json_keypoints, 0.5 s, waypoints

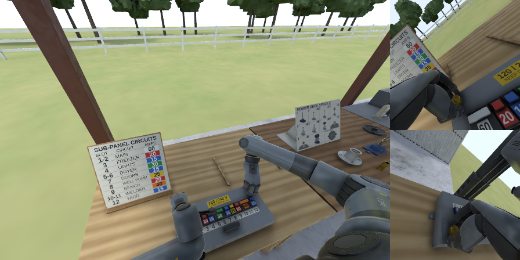R 403 -392 72, 0 0 -100, -88 47 0, 24, tips 17 26 124, 25 66 125, 6 67 125, -13 40 67. L 396 -60 75, 0 0 -100, -100 -10 0, 24, tips 17 -26 123, 25 -67 125, 6 -67 124, -13 -40 66. Base. Camera 132 -27 706, 76 -24 -61, -30 -95 0
{"right": {"points": [402.7, -391.9, 192.4, 422.4, -402.1, 72.4, 383.7, -381.3, 72.3], "thumb": [16.8, 25.8, 123.6], "index": [25.2, 65.9, 125.3], "middle": [5.6, 66.7, 125.3], "ring": [-13.1, 40.1, 66.6]}, "left": {"points": [395.6, -59.7, 194.9, 374.1, -62.3, 74.8, 418.2, -58.0, 75.0], "thumb": [17.3, -26.4, 123.5], "index": [25.3, -67.0, 124.8], "middle": [5.6, -67.3, 124.5], "ring": [-13.1, -40.3, 66.5]}, "base": [0.0, 0.0, 0.000]}

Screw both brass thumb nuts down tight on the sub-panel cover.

{"right": {"points": [402.0, -391.3, 191.6, 407.1, -401.5, 71.5, 397.5, -379.7, 71.6], "thumb": [17.5, 38.1, 120.8], "index": [24.0, 56.3, 123.2], "middle": [5.6, 57.1, 122.8], "ring": [-13.1, 40.1, 64.6]}, "left": {"points": [394.5, -59.2, 194.4, 384.7, -53.0, 74.4, 405.3, -66.4, 74.5], "thumb": [17.7, -33.6, 121.7], "index": [25.1, -60.0, 123.3], "middle": [5.6, -62.0, 122.9], "ring": [-13.2, -40.3, 66.6]}}
